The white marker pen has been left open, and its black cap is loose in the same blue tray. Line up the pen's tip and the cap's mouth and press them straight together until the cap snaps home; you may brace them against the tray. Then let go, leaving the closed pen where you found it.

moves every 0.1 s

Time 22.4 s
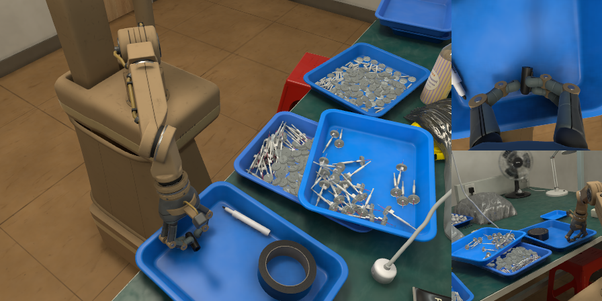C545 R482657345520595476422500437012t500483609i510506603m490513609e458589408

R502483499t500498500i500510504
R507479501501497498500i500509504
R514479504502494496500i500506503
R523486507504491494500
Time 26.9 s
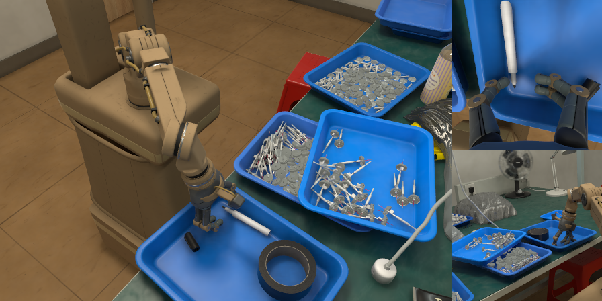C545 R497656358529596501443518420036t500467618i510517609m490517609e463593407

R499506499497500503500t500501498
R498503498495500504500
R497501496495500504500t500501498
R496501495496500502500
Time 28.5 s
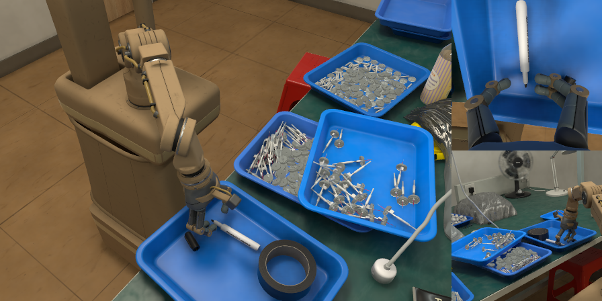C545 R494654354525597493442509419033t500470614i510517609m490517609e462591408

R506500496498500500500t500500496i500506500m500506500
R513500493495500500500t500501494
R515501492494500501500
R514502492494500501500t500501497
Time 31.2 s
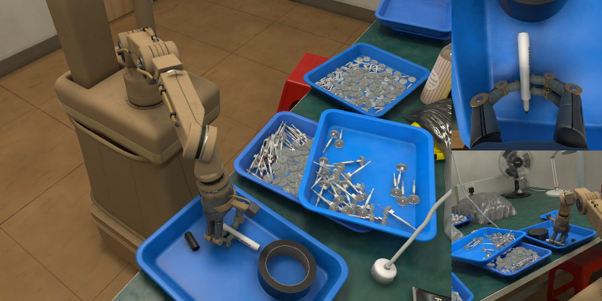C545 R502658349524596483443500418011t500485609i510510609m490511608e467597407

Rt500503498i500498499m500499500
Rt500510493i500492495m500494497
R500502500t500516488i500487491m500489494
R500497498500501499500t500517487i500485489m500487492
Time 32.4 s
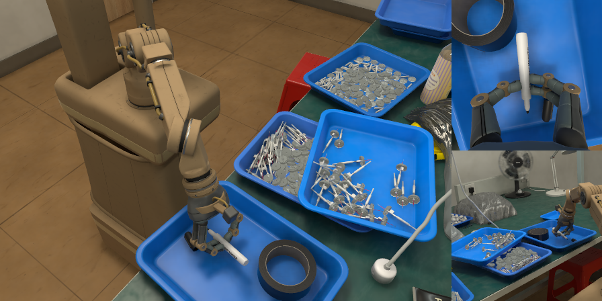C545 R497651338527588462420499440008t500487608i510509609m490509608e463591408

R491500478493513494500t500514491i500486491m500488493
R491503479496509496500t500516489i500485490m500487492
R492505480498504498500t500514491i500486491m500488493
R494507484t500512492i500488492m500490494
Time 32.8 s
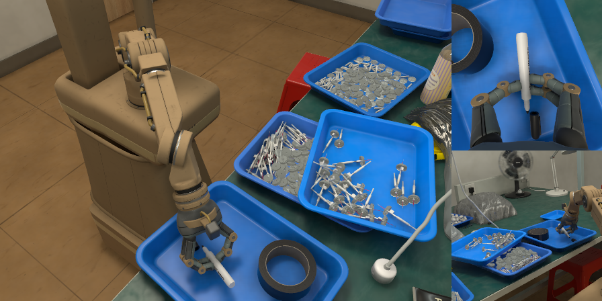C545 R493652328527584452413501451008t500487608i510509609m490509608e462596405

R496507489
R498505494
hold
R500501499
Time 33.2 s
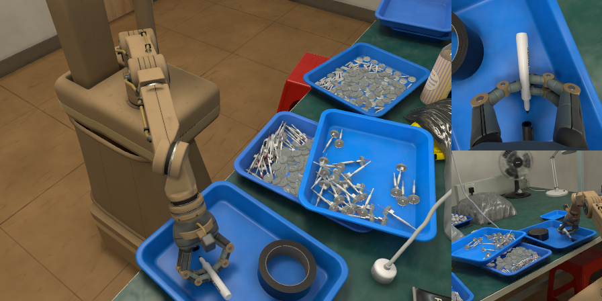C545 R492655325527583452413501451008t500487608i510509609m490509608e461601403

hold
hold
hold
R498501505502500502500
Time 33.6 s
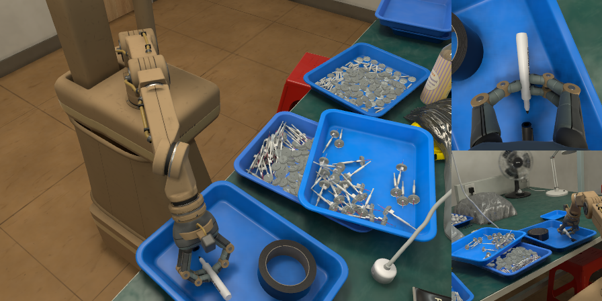C545 R492655326527584452413500451008t500487608i510509609m490509608e461602403

R497502510505499503500
R497502510505499503500
R496502508505500503500
R496502507504500502500
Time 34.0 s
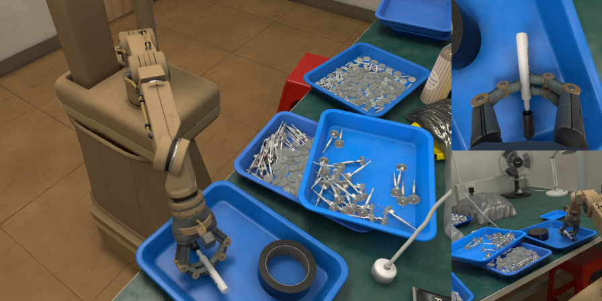C545 R490656330523588459413500451008t500487608i510509609m490509608e461600404

R496502506503500502500
R496501506504500502500
R496501506504500502500
R496502506504500502500
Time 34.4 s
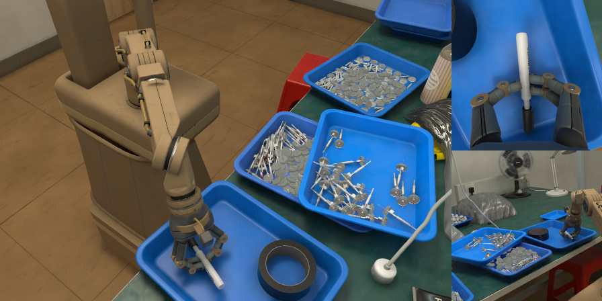C545 R488656333521591463413500451008t500487608i510509609m490509608e461599404

R497501507503500502500
R496501507502500502500
R496501507502500501500t500512493m500489493
R496500506
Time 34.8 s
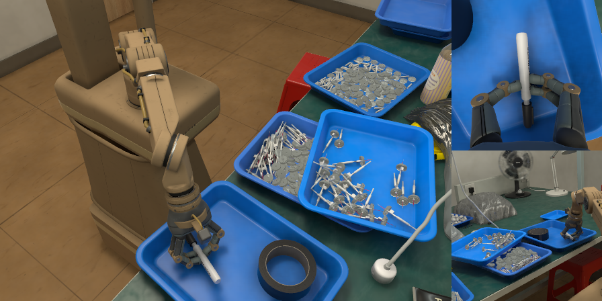C545 R487657336519592466413500451008t500487608i510509609m490509608e461597405

R496500506
hold
hold
hold
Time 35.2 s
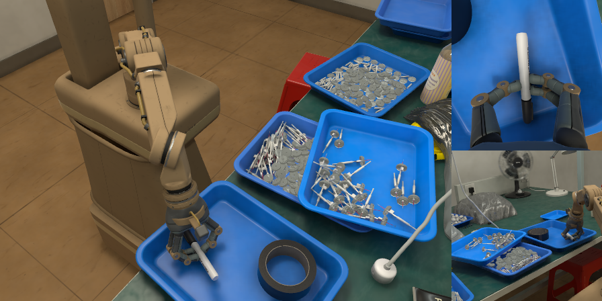C545 R486657337519592466413500451008t500487608i510509609m490509608e460594406

R498498499497502498500
R497496499493506496500
R495494499491510496500
R494494498490512496500
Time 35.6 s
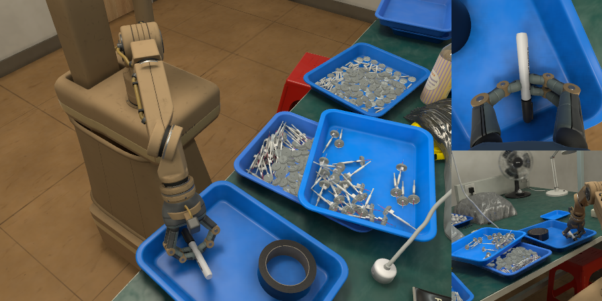C545 R484655336519587455408500460008t500487608i510509609m490509608e459588409

R495494498489511496500
R496492500486508495500
R498491502484504494500
R500491502483501495500
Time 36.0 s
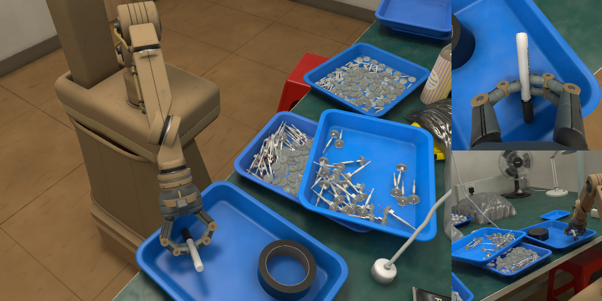C545 R483651336521574435405500470008t500487608i510509609m490509608e458580414

R501492503482500495500
R500492504482500494500
R499493504482500494500
R499493505482499495500
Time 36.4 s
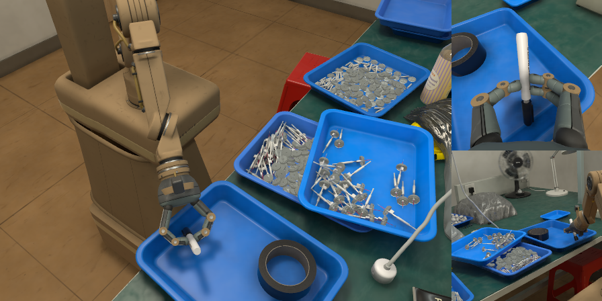C545 R483647338526552418405500470008t500487608i510509609m490509608e458577417

R499494506482499495500
R498494507482500494500t500513493i500487491m500489493
R498495507482500494500t500515492i500485490m500487492
R498495507482500495500t500516490i500484489m500486491
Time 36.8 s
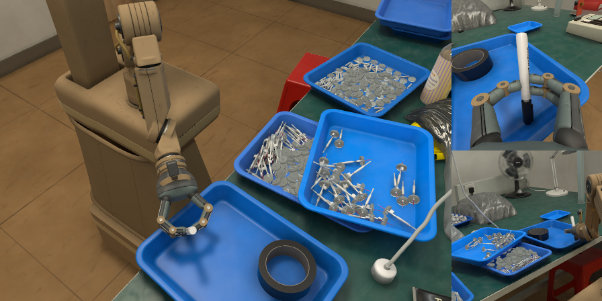C545 R482645341529526408405501470008t500487608i510509609m490509608e459580414

R498496507483500495500t500517489i500483488m500486490
R498497506485500496500
R499498505487500497500
R499499505490499497500t500516490i500485489m500487491
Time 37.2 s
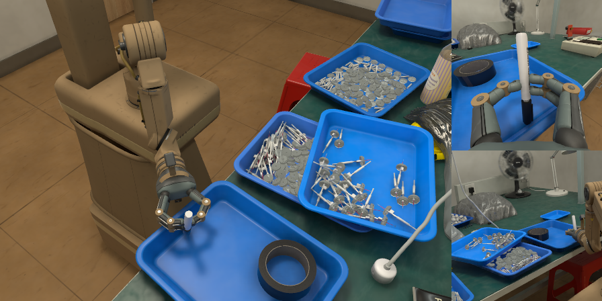C545 R481643344530505405405500470008t500487608i510509609m490509608e460587409

R500501503t500512493i500487491m500490493
R500503501498500499500
R500504500
R499504501
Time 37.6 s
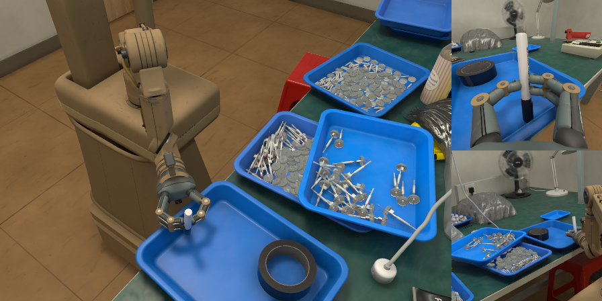C545 R481644345530501405405500470008t500486609i510509609m490509608e461591408

R499504501t500513492m500489493
R499505501t500515491i500486490m500488493
R499506501t500517489i500484488m500487491
R499506501t500518488m500486490
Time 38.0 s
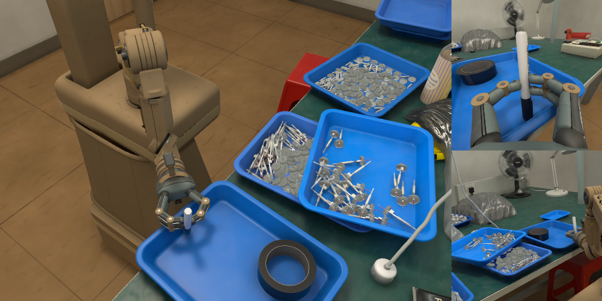C545 R481644345531501405405500469008t500486609i510509609m490508608e461591407

R499506501
hold
Rt500518485i500485490m500487492
hold
R500501498
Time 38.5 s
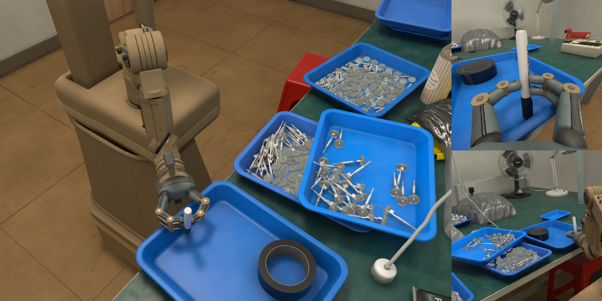C545 R481645345531501405405500469008t500487609i510509609m490508608e461592407

R501497496
R501493496
R501491497t500517487i500485490m500488492
R501495498t500513490i500488492m500490494
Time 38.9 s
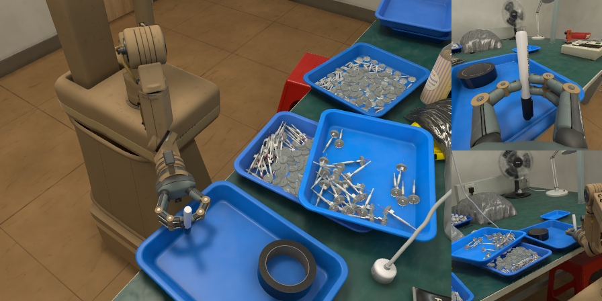C545 R481642344530502405405500470008t500487609i510509609m490509608e460589408

Rt500513491i500488493
hold
hold
R500501497504500502500
R501501495509500503500
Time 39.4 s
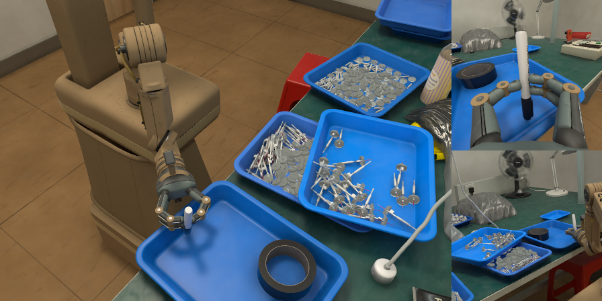C545 R481642344530504405405500470008t500487609i510509609m490509608e460588409

R502502493513500504500
R503503492515500505500
R502504492517500505500t500515489i500487491m500489493
R503505493518500505500t500517488i500486490m500488492
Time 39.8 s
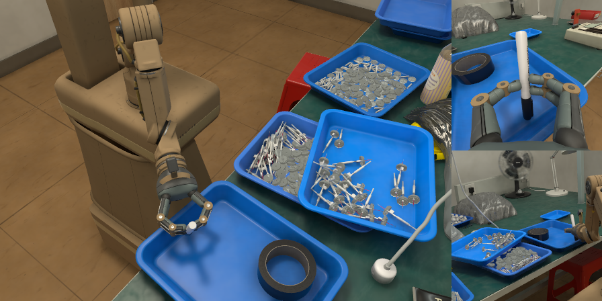C545 R482644341529526408405500470008t500487609i510509609m490509608e459580414

R504505494518500506500t500518486i500484489m500486491
R505506496517499506500
R507507499517498506500t500518487
R510507502518498506500t500516488i500485490m500488492
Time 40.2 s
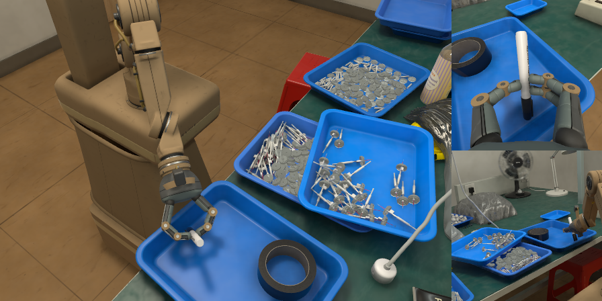C545 R484646339527551418405499468008t500487609i510509609m490509608e458576417

R513507505518497506500t500516489i500486491
R515508508517496506500t500514491i500487492m500490494
R515508509517496506500t500513491i500488492
R515508509516496506500
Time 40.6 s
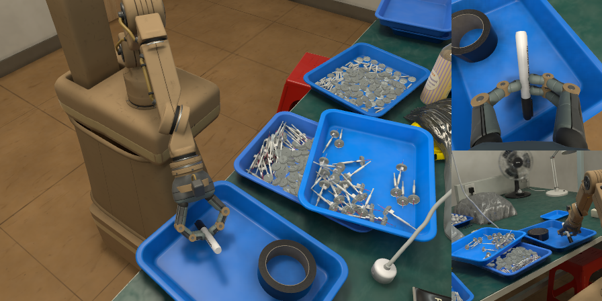C545 R490650342525572436407500463008t500487609i510509609m490509608e460577418

R515508509514493506500
R514507509513489506500
R513506508510486505500
R512505507507484503500
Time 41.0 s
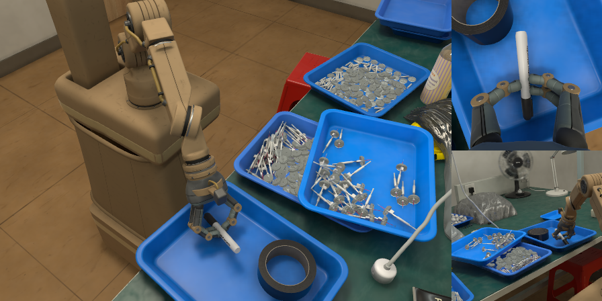C545 R496653346526585454414499449008t500486609i510509609m490509608e463580416

R511504507506484503500
R509505507506483504500
R508505506505484504500
R507505506505485504500
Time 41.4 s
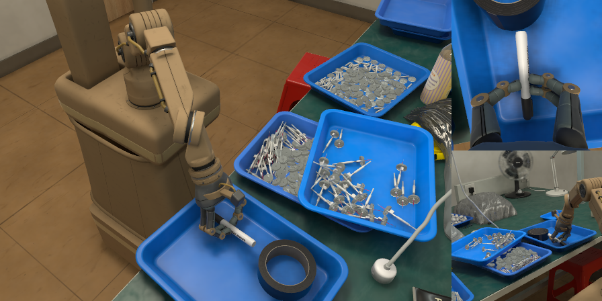C545 R501655350531590468429500430008t500486609i510509609m490509608e464584413

R506505505505487505500
R504505504504490505500
R502505502504495505500
R501504500504498505500
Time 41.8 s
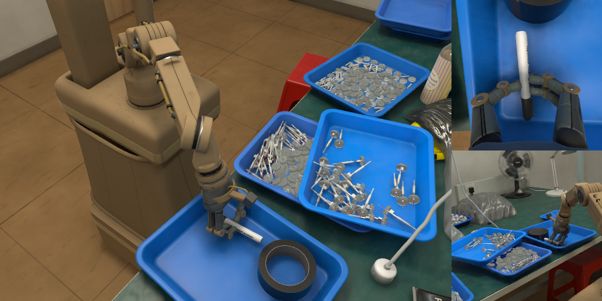C545 R503657352528594479440500420008t500486608i510509609m490509608e466589410

hold
hold
hold
Rt500507496i500494496m500495497
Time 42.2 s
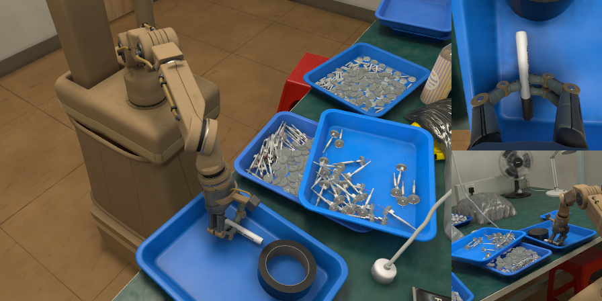C545 R503658352526595481441500419008t500486608i510509609m490509608e467591410

Rt500499500i500499500m500499500
Ri500501500m500501500
Rt500499500i500502500m500501500
Rt500499499i500503500m500502500
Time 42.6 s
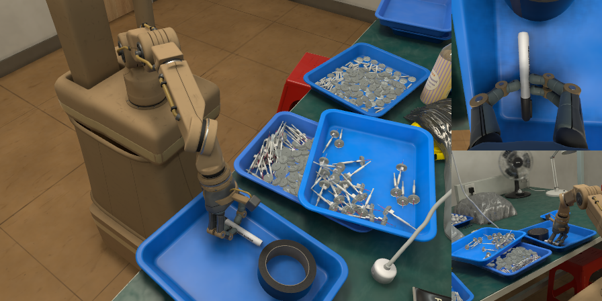C545 R503658352526595481441500419011t500484609i510510609m490510609e467591410

Rt500497500i500504500m500503500
Rt500492500i500509500m500509500
Rt500495500m500508500
Rt500498499
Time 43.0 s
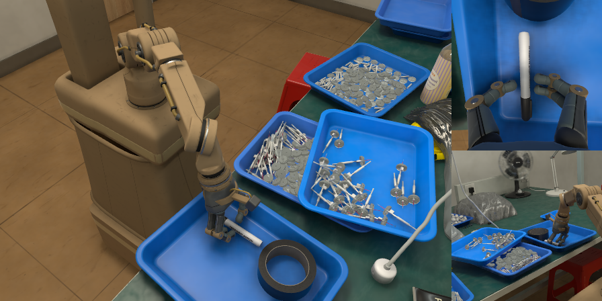C545 R503658352526595481441500419024t500479609i510517609m490518609e467591410

hold
Rt500501500
hold
R500497500
R499491500
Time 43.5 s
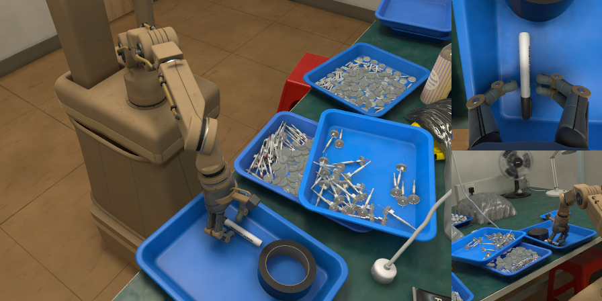C545 R503657352526595481441500419025t500480608i510519609m490519609e467591410

R497483501
R493476502
R487473505500501500500
R480473509501502501500
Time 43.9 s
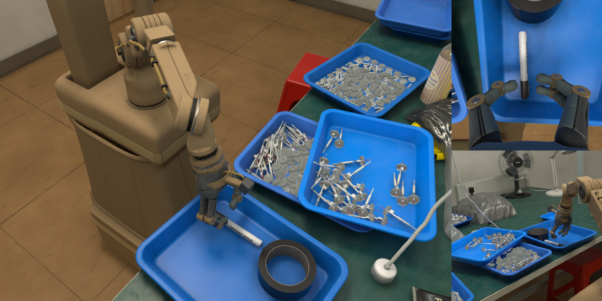C545 R499646354526595481440500420025t500480608i510519609m490519609e464585412

R473475512501504501500
R468481513501505501500
R465490514501506501500
R463499515502506502500
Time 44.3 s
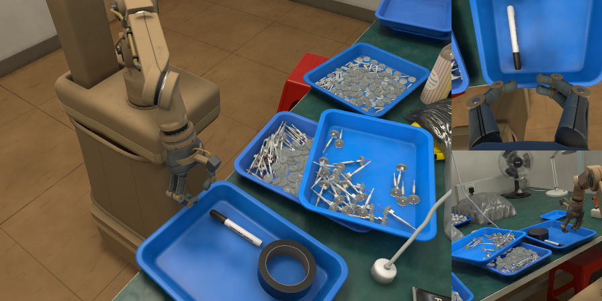C545 R484639360523595480434500425025t500480608i510519609m490519609e457574420

R466509513502507502500
R471519509502507502500
R479525505501506502500
R489527501501504501500
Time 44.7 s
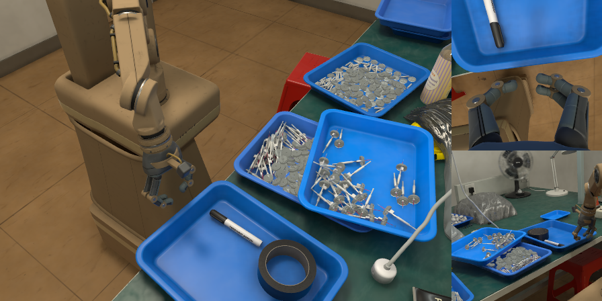C545 R473648363520596479427500432025t500480608i510519609m490519609e452571423

R497525498
R501520497
R502513497500500501500
hold
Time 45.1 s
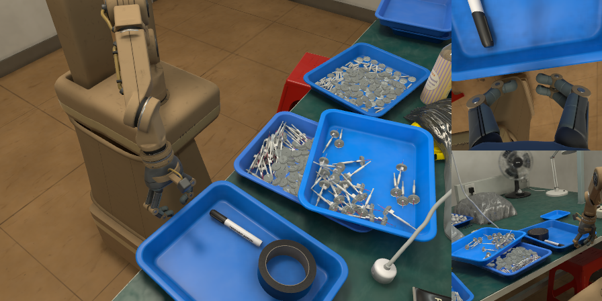C545 R473655362519596480427500432025t500480608i510519609m490519609e453574419

hold
hold
R504500497
R507500494
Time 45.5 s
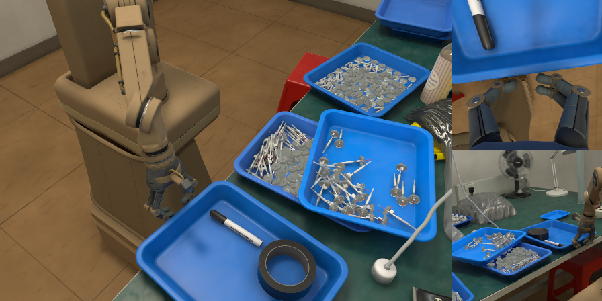C545 R474655362519596480427500432025t500480608i510519609m490519609e453574419

R510500491500499500500
R513500489500498500500
R515501487
R516501486500498500500
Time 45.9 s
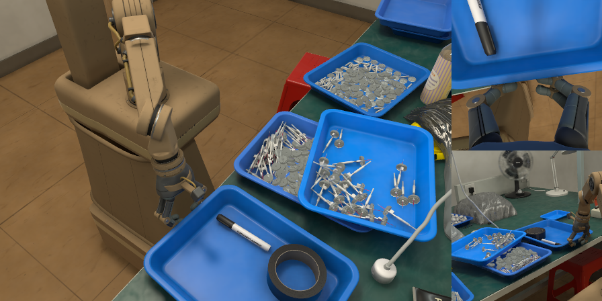C545 R480655357519596481428500431025t500480608i510519609m490519609e456578415

R516500485
R515500486499498499500
R513500488
R511500490500499500500i500500499
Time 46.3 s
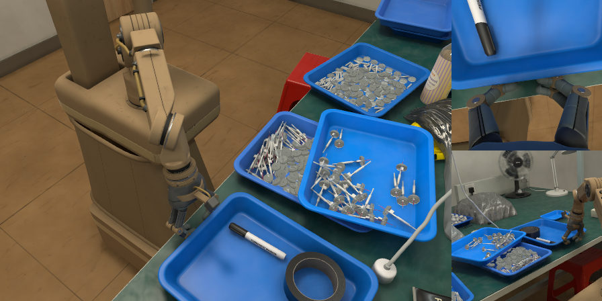C545 R486655351520596481430500429025t500480608i510519609m490519609e459584411

R509500492500499500500
R507500494
hold
R501501499
